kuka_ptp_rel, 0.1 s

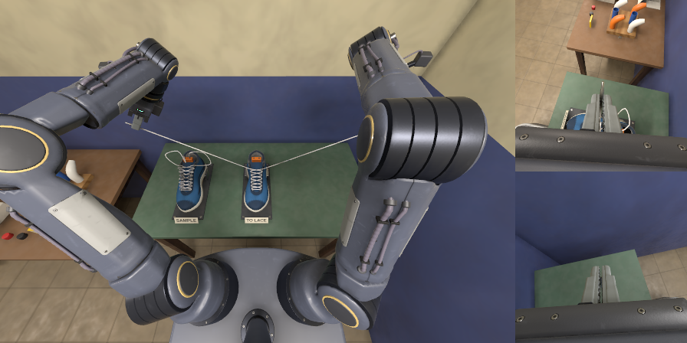R joints -44 33 -64 71 -30 84 -93, 479 -395 476, -9 -64 -77, -99 14 0, 3. L joints 14 26 34 74 -70 107 -69, 482 378 454, -8 64 -77, 99 14 0, 4. Torso joints 579. Base. Head 0 54. Camera 47 0 803, 59 0 -81, 0 -100 0

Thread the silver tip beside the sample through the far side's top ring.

R: PTP_REL {A1 0.16, A2 0.08, A3 0.11, A4 0.15, A5 0.29, A6 -0.01, A7 0.24}
R: GRIP(0.0)
L: PTP_REL {A1 -0.08, A2 0.07, A3 0.05, A4 -0.15, A5 0.33, A6 0.18, A7 0.58}
L: GRIP(0.0)
